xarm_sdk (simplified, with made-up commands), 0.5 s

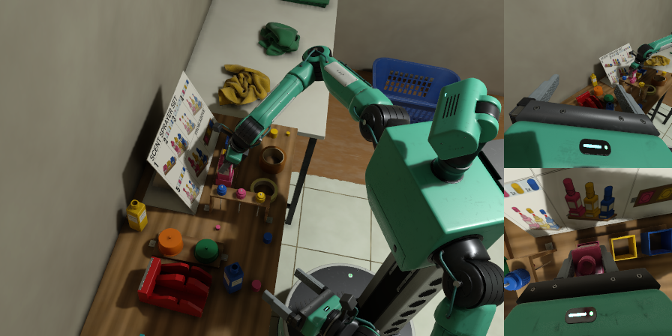R 482 -455 105, 32 -14 -94, -42 -91 -1, 45. L 497 153 444, 52 -85 -13, -82 -44 -38, 110. Camera 766 530 1426, -23 -57 -79, -96 25 9
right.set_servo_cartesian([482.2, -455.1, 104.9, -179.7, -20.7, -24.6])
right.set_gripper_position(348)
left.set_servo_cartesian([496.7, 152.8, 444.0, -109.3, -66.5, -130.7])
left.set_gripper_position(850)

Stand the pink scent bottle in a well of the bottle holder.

right.set_servo_cartesian([483.0, -455.6, 100.4, -179.7, -21.2, -24.6])
right.set_gripper_position(272)
left.set_servo_cartesian([496.8, 152.4, 444.2, -109.3, -66.5, -130.8])
